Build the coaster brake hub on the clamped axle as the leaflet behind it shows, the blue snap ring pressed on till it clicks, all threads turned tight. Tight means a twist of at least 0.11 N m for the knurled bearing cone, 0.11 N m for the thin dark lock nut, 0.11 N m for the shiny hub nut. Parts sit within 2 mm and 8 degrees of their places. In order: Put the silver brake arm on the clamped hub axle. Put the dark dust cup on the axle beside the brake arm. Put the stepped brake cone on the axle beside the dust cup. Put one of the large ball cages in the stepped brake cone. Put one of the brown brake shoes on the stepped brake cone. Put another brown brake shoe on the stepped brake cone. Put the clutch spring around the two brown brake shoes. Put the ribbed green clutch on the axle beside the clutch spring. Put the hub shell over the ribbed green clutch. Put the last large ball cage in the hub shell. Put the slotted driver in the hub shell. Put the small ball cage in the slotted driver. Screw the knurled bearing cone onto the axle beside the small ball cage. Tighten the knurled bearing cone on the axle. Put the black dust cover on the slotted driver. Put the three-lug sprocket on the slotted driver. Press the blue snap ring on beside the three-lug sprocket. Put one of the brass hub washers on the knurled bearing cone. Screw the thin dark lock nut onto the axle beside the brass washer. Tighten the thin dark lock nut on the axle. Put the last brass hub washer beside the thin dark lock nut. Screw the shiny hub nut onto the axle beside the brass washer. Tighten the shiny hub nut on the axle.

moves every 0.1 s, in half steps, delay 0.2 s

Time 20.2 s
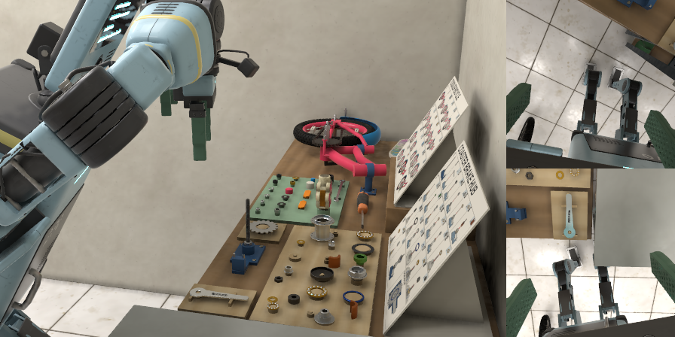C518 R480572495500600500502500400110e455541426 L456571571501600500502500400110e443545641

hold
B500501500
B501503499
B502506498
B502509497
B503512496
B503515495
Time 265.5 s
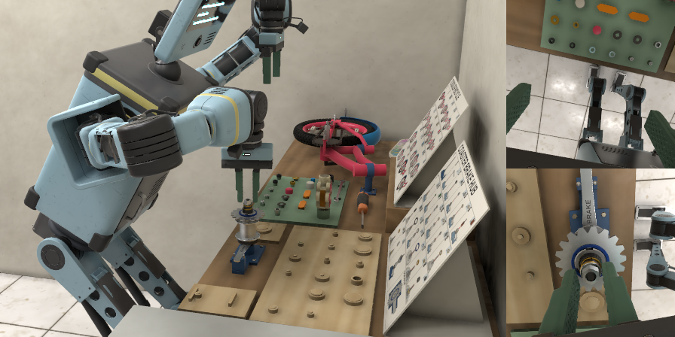C518 R499622562500600500400500497023e458570496 L515570663500600500476500403110e510549732

R500502500500392500500
R499500502500390500500
R500500500500390500500e501508498
R500500500500392500500
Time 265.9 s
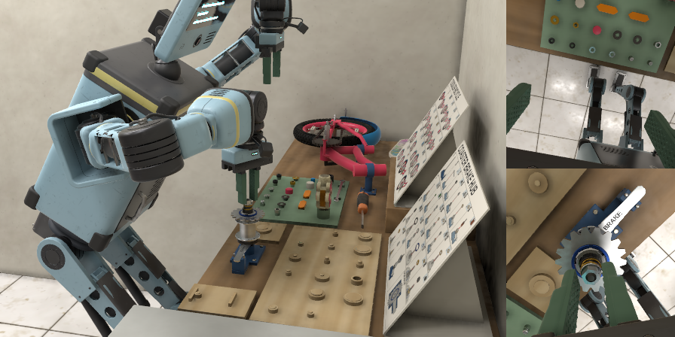C518 R499622562500600500433500426023e458573496 L515571663500600500476500403110e510549732

R500500500500392500500
R500500500500398500500e504510501
R500500500500436500500
R500500500500476500500
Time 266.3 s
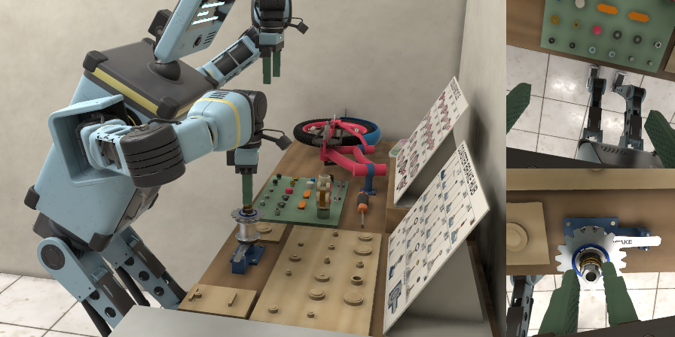C518 R499622562500600500507500400023e459575496 L515571663500600500476500403110e510549732

hold
R500500500500500500477
hold
hold
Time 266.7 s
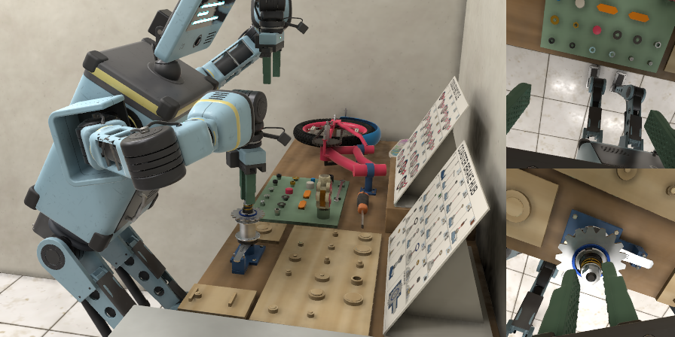C518 R499622562500600500535500406023e459576496 L515571663500600500476500403110e510549732

hold
R500500500500508500500
R500500500500546500500
R500500500500586500500e496490499
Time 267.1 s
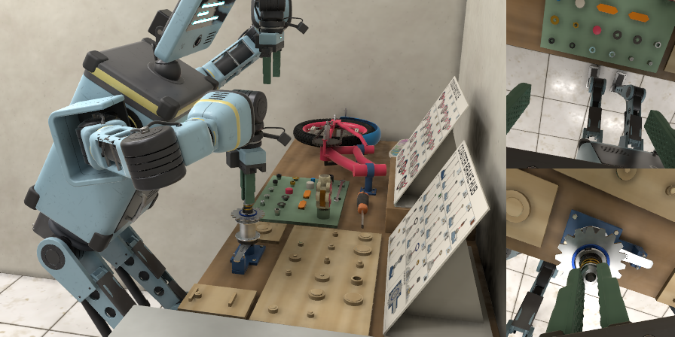C518 R499622562500600500535500406014e459576496 L515571663500600500476500403110e510549732

R500500500500604500500
R500500500500608500500
R500500500500610500500e497488501
R500500500500608500500
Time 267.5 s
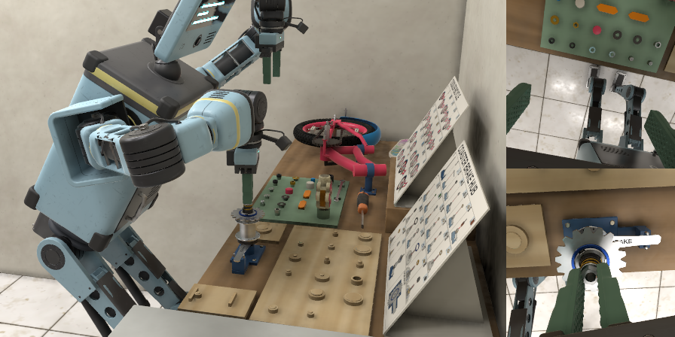C518 R499622562500600500474500403014e458574496 L515571663500600500476500403110e510549732

R500500500500608500500e496484501
R500500500500608500500
R499500502500610500500
R499500502500610500500e497488501
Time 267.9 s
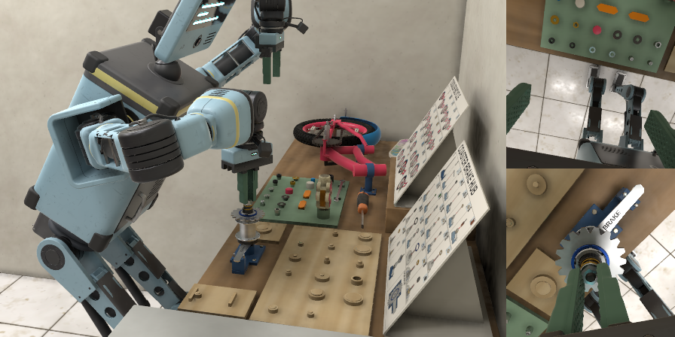C518 R499622562500600500412500452014e458571496 L515570663500600500476500403110e510549732

R499500502500608500500
R500500500500608500500
R502500501500608500500e496484501
R502500501500608500500
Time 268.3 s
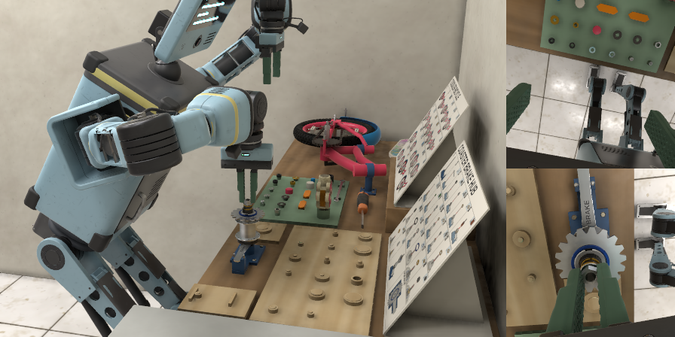C518 R499622562500600500402500520014e457569496 L515571663500600500476500403110e510550732

R502500501500610500500
R502500501500610500500e496486501
R502500501500608500500
R502500501500608500500
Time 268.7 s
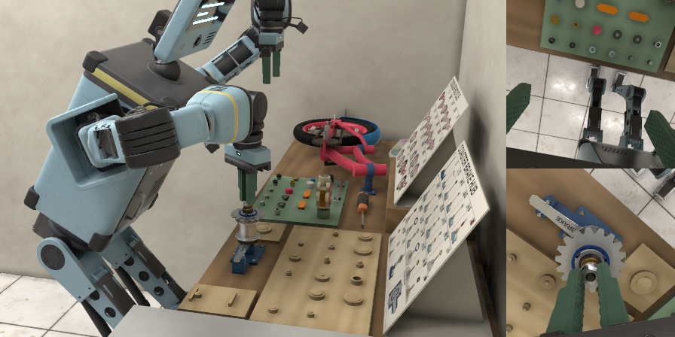C518 R498622562500600500447500585014e457567497 L515571663500600500476500403110e510549732

R502500501500608500500e497486503
R502500501500608500500
R502500501500610500500
R502500501500610500500e495484503
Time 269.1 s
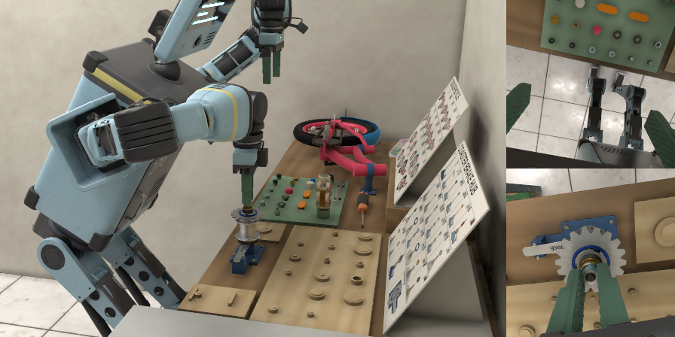C518 R498622562499600500524500597014e456564497 L515571663500600500476500403110e510549732

R502500501500608500500
R502500501500608500500
R500500500500608500500e496484505
R500500500500602500500
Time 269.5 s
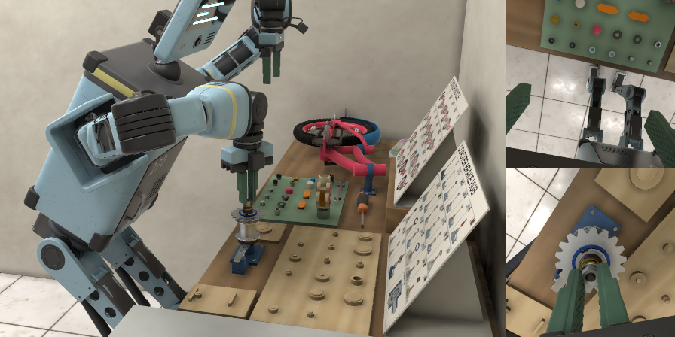C518 R499622562500600500587500550014e455561498 L515571663500600500476500403110e510550732

R500498500500564500500
R500498500500524500500
hold
hold
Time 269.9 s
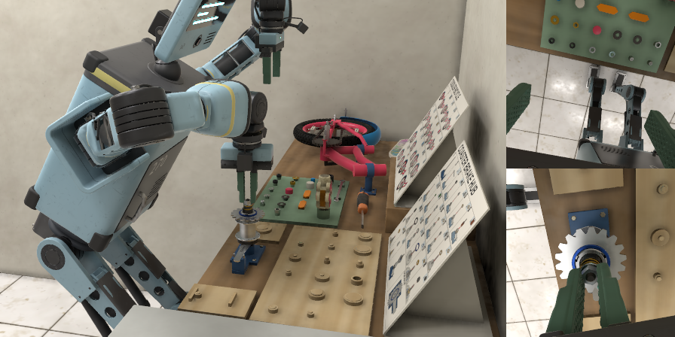C518 R499622562500600500599500485014e454559498 L515571663500600500476500403110e510549732

R500498500500500500510
R500498500500500500509
hold
hold
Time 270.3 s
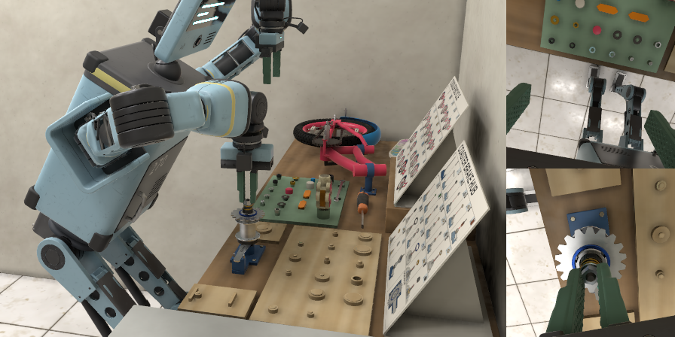C518 R499622562500600500599500483016e454559498 L515571663500600500476500403110e510549732

R500502500500492500500
R500502500500454500500
R500500500498414499500e504508499
R500500500500396500500
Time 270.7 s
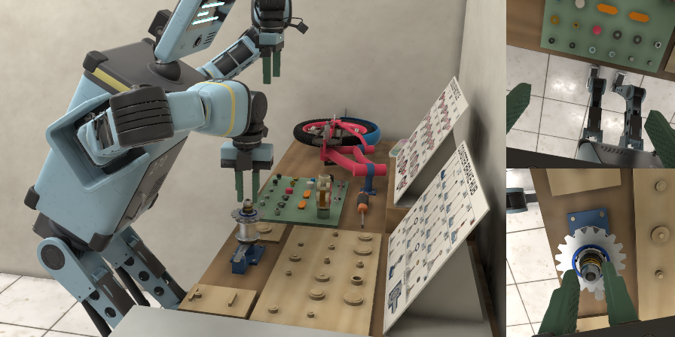C518 R499622562500600500599500489023e455559498 L515571663500600500476500403110e510549732

R500500500500392500500
R501500498500392500500e503512497
R500500500500392500500
R500502500500392500500
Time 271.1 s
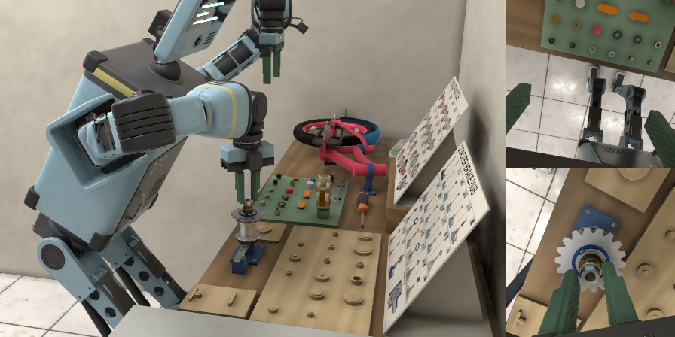C518 R499622562500600500585500553023e455562498 L515571663500600500476500403110e510549732

R500502500500390500500e503514497
R500500500501390498500
R500498500501392498500
R500500500500392500500e503510499
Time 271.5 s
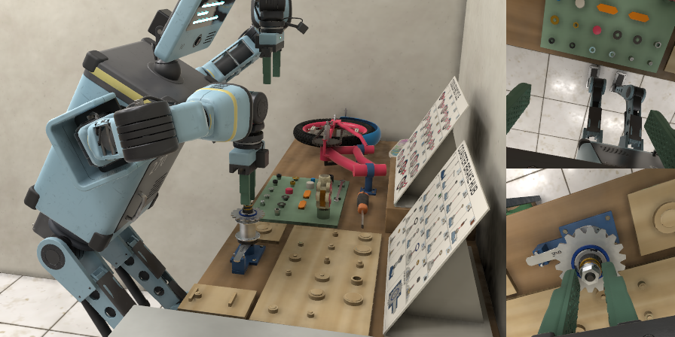C518 R499622562499600500521500598023e456564497 L515571663500600500476500403110e510549732

R500502500500390500500
R500502500500392500500
R500500500500392500500e503510499
R500500500500392500500
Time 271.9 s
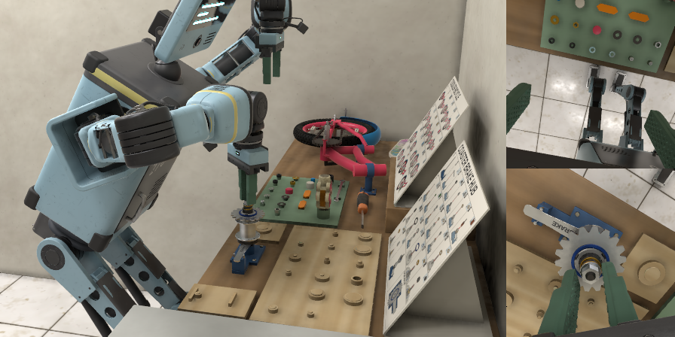C518 R499622562500600500444500583023e457567497 L515571663500600500476500403110e510550732

R500500500500392500500
R500500500500390500500e503510499
R500500500500390500500
R500500500500392500500
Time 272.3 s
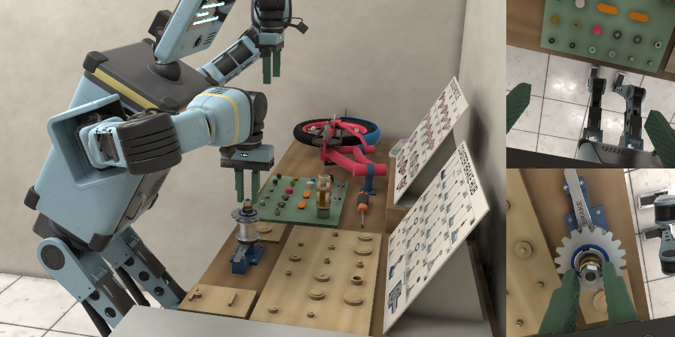C518 R499622562500600500400500507023e457570496 L515571663500600500476500403110e510549732

R500502500500392500500e503510499
R500500500500390500500
R500500500500392500500
R500502500500392500500e501508498
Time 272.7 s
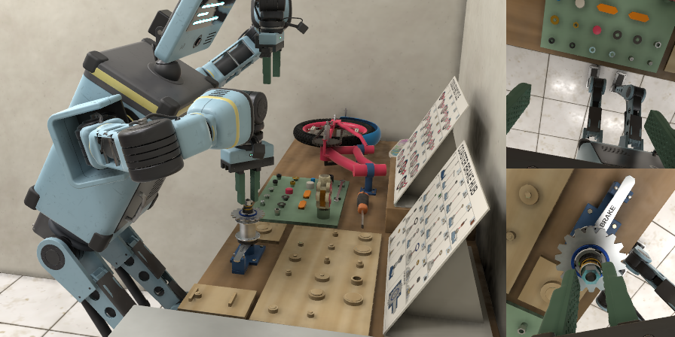C518 R499622562500600500420500441023e458572496 L515571663500600500476500403110e510549732

R500500500500392500500
R500500500500390500500
R500500500500398500500
R500500500500436500500
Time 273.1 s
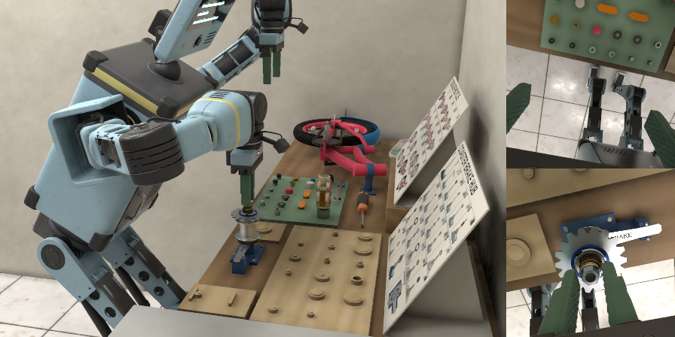C518 R499622562500600500497500400023e459575496 L515571663500600500476500403110e510549732

R500500500500476500500
hold
R500500500500500500477
hold
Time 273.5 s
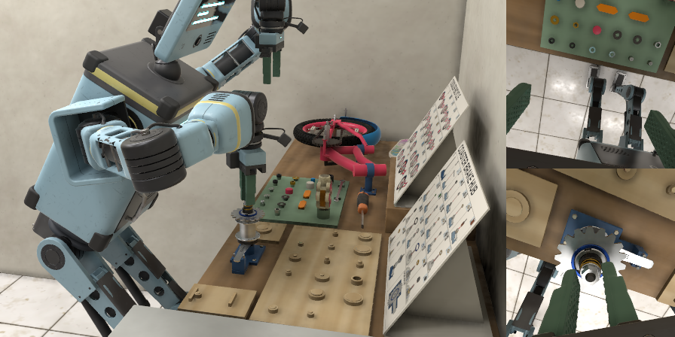C518 R499622562500600500535500407023e459577496 L515571663500600500476500403110e510549732

hold
hold
R500500500500508500500e499492502
R500500500500544500500e497488501
